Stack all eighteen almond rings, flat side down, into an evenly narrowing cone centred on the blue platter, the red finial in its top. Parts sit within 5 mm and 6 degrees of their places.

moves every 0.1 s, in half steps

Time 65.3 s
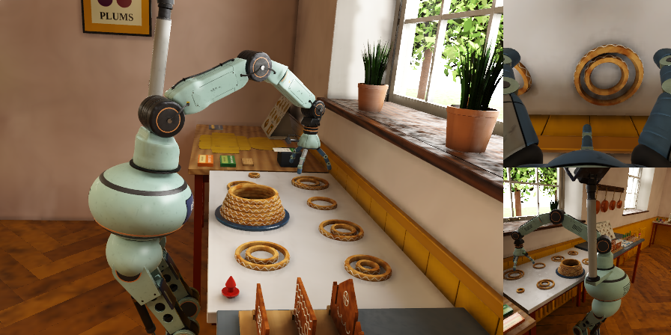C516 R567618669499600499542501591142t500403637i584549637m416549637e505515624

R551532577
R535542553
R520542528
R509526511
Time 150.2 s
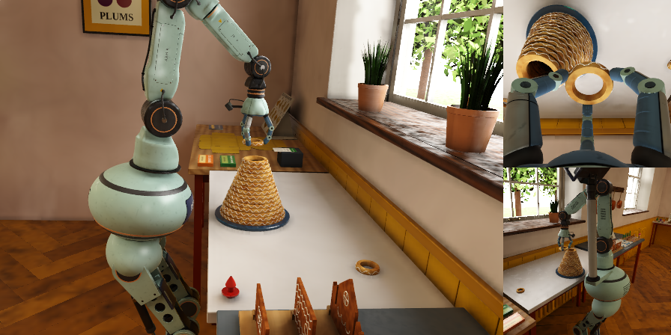C516 R509576603500600501541499591066t500462647i537522646m464521646e442463580

R511498399
R508518410
R506534432
R505540462498500500500
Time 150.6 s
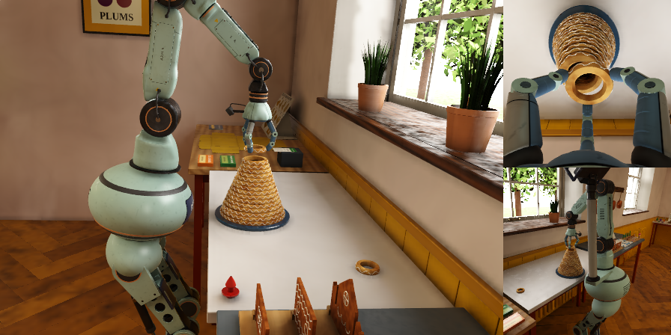C516 R511579584500600501542499591066t500462647i537522647m464521646e443463581

R503536486
R500522498
R500508500
hold
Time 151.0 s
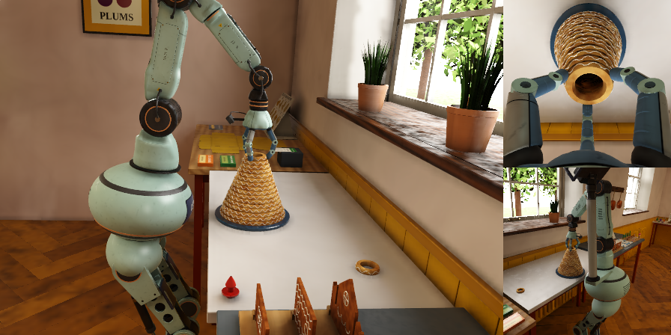C516 R511584583500600500541500591066t500462647i537522646m464521646e447463581

Ri484489496m512492497
Rt500510498i488491498m509494498
Rt500503499i496497499m503498499
Rt500499500i501500500m499501500
Rt500497500i503501500m497502500
Rt500495500i504502500m496502500
Rt500491500i505502500m495503500
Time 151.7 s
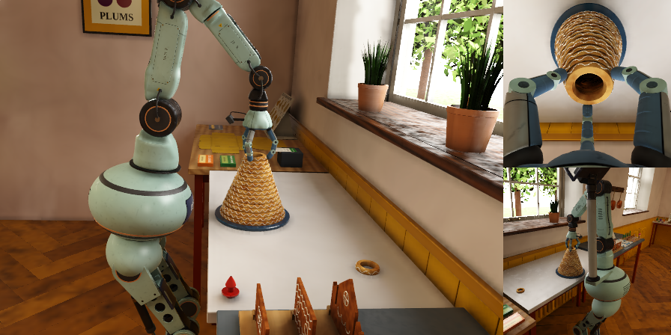C516 R511584582500600500541500591073t500458647i540524647m461523646e447463581

Rt500494500i503501500m498501500
Ri499499500
R500496500m500499500
R502478498
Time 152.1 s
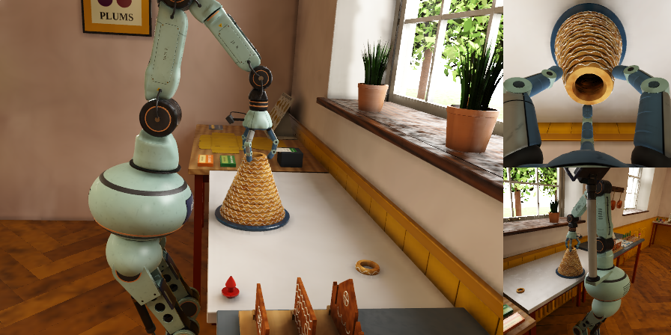C516 R511584582500600500541500591079t500452647i542524647m459524646e446463581

R507458495
R522450476
R544456454
R562478435
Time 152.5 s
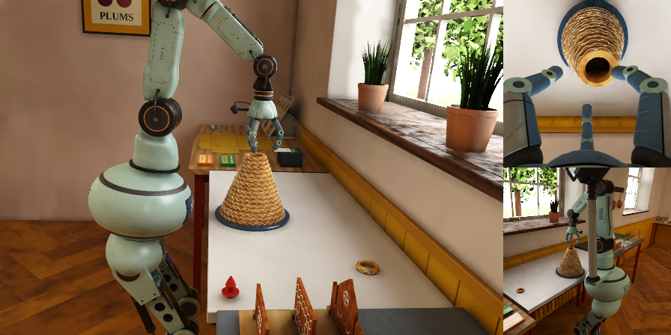C516 R516574577501600500541500591079t500452647i541524647m459524646e444463581

R573500426
R573514422
R571522424
R571532426
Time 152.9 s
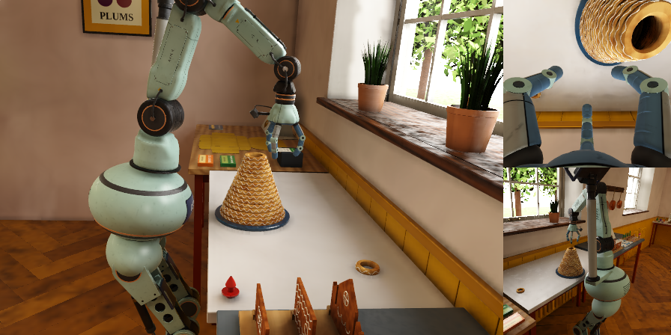C516 R532576561500600500541500591079t500452647i541524647m459524646e461466577

R569542428
R569550430
R564552433
R564554431
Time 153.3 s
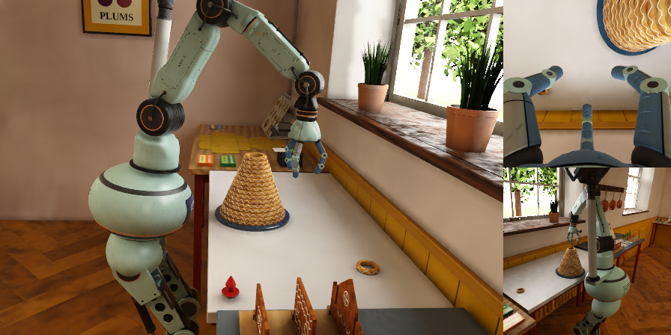C516 R547586545499600500541500591079t500452647i541524647m459524646e479475569

R564554431
R566554432
R566554432
R566554432
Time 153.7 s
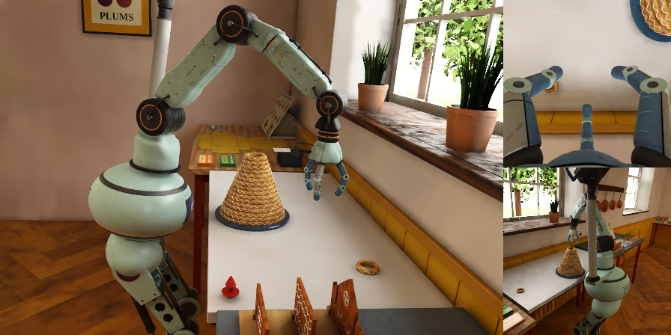C516 R561597530499600500541500591079t500452647i541524647m459524646e494488559

R566554434
R564554433
R564554433
R566556432
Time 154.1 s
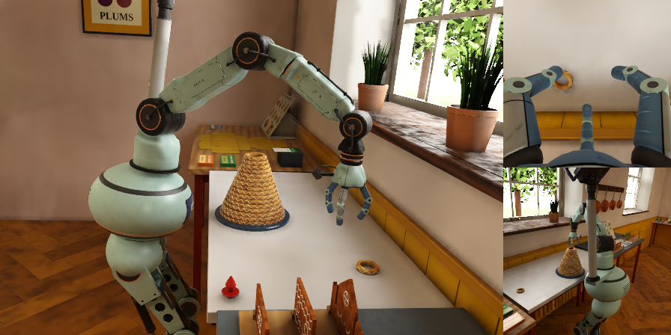C516 R575609515499600500541500591079t500452647i541524647m459524646e506506549

R566558432
R560564441
R548570452
R531568469
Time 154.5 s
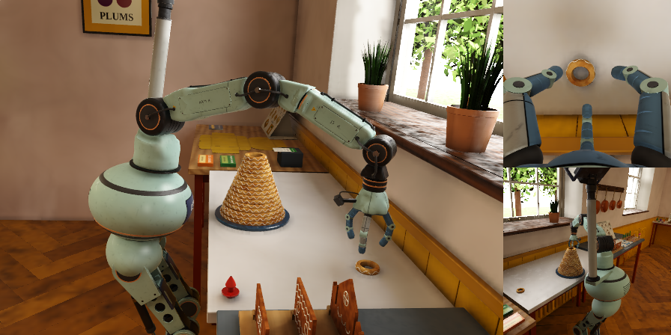C516 R587622502499600500541500591079t500452647i541524647m459524646e515531540

R515556485
R506532497
R504512500500500498500
R502502502
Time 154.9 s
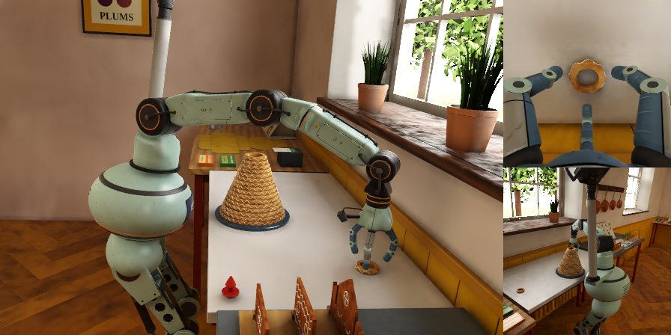C516 R589630500500600500541500591079t500452647i541524647m459524646e516540539

hold
hold
R500502500
R500504500
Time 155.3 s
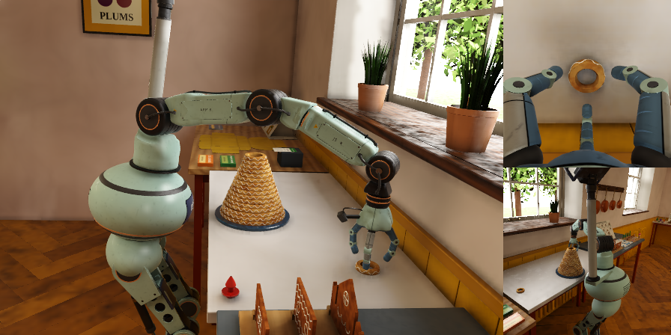C516 R589630500500600500541500591079t500452647i541524647m459524646e516539539

R500508498
R502510498
R502510500
R500508500
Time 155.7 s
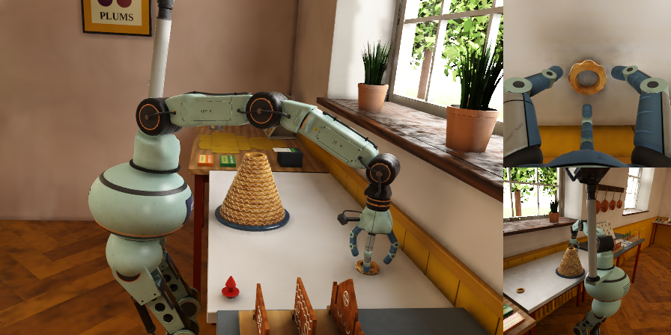C516 R590632500500600500541500591079t500452647i541524647m459524646e517541539

R500510500
R500510500
R500510500
R500510500
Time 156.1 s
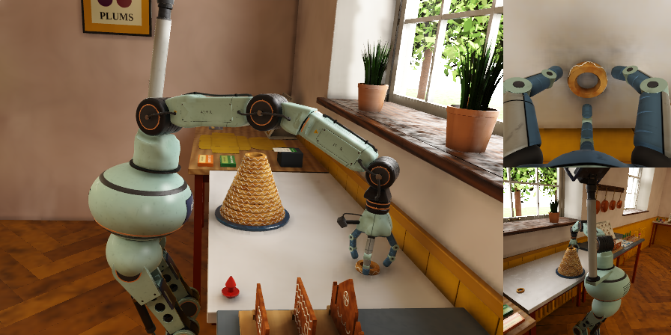C516 R590634500500600500541500591079t500452647i541524647m459524646e517543539

R500510500
R500510500
R500508500
hold
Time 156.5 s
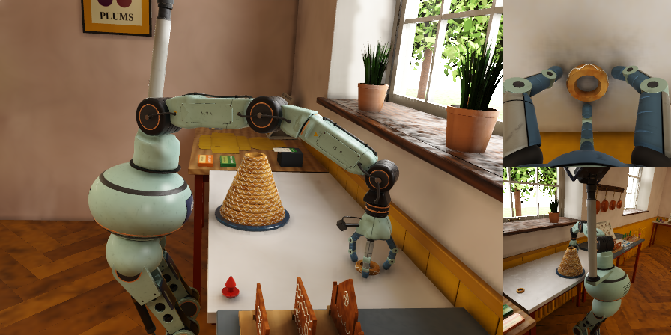C516 R590636500500600500541500591079t500452647i541524647m459524646e517544538

R500502500
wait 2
Rt500512500i490494500m510494500
hold
Rt500512500i490494500m510494500
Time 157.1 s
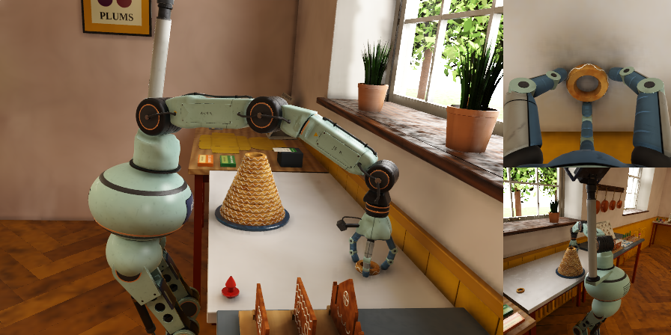C516 R590636500500600500541500591069t500459647i537522647m463521646e517544538

Rt500513500i489494500m510494500
Rt500502499i498499499m501500500
Rt500505498i493495498m506497498
Rt500509496i488492495m512493496
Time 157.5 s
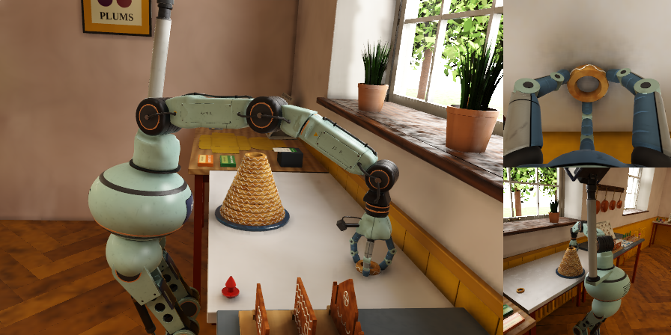C516 R589636500500600500541500591059t500464647i533520647m468519647e517544538

Rt500512496i485490495m514492495
Rm514492496
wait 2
R500482502
R496458504
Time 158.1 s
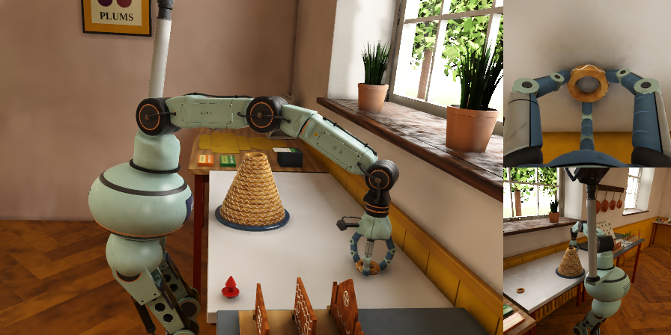C516 R590635500500600500541500591057t500464646i532519646m468518646e517543539

R487436513
R473426528
R458428546
R444436559
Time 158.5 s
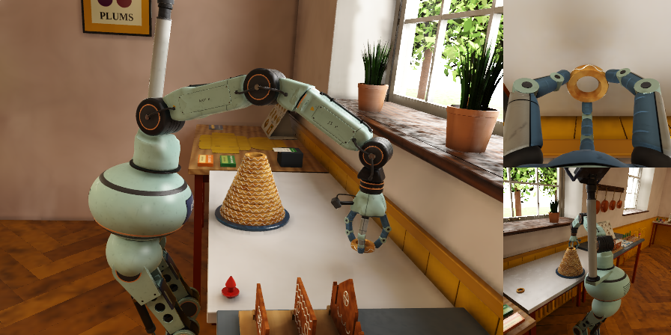C516 R586622504501600500541500591057t500464646i532519646m469518646e513522543

R440442565
R438444567
R438446567
R438444565
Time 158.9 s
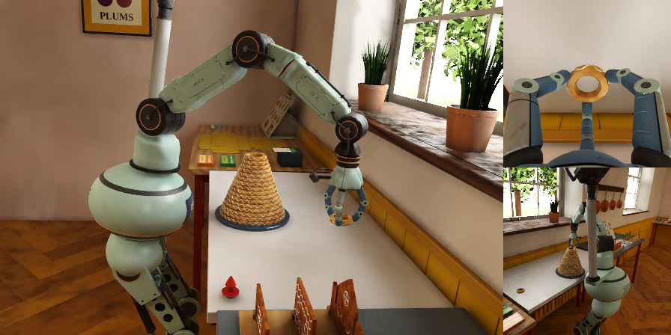C516 R570608520501600499541500591057t500464646i532519646m469518646e503499553

R440444565
R440444567
R440446567
R440446567
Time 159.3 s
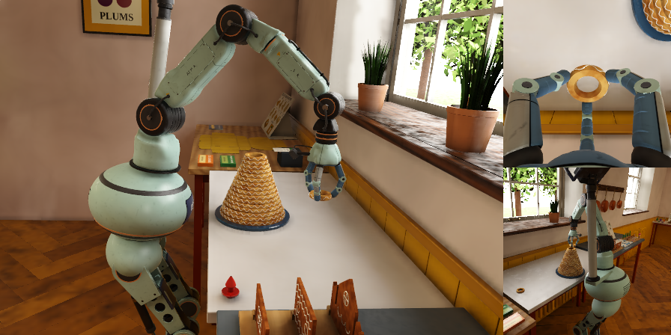C516 R557596535501600499541500591057t500464646i532519646m469518646e491484562

R438444567
R438444567
R440444567
R440446565
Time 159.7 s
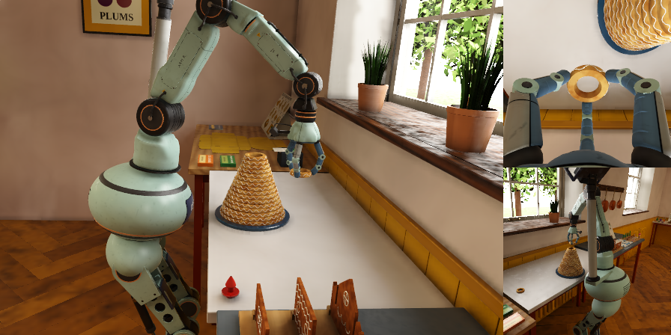C516 R543584549501600499541500591057t500464646i532519646m469518646e475472572

R438448569
R438454569
R435464571
R431474574
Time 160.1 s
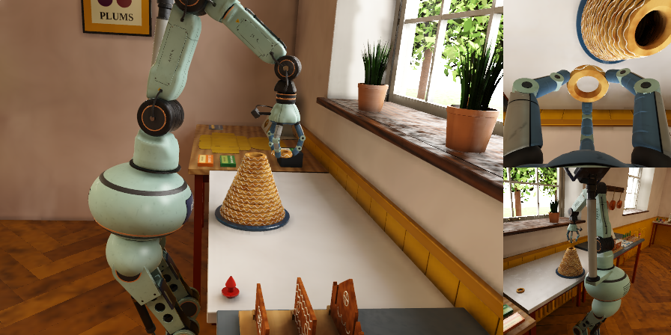C516 R529574564501600499541500591057t500464646i532519646m469518646e457465579

R429486578
R431498576
R444516563
R460534545
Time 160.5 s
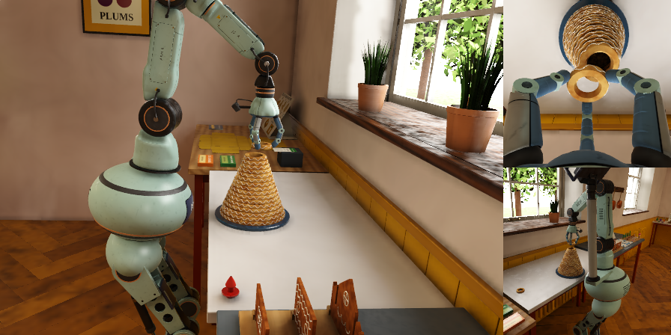C516 R515574580501600499541500591057t500464646i532519646m469518646e442463581

R478540526502502502500
R493534509
R500518502
hold
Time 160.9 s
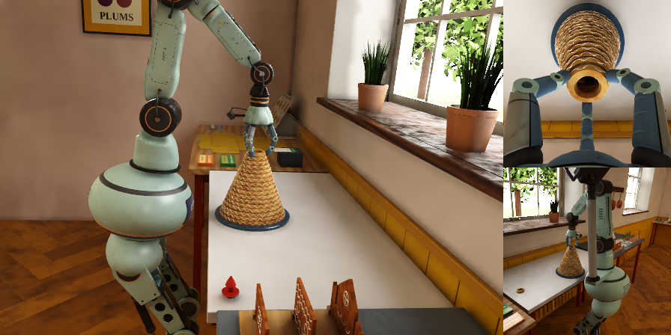C516 R512581583500600500542500591057t500464646i532519646m469518646e445463581

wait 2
R500502500t500508498i489493497m510495497
Rt500503499i496497499m504498499
Rt500499500i501501500m499500500
Rt500497500i503502500m497501500
Rt500496500i504502500m496502500
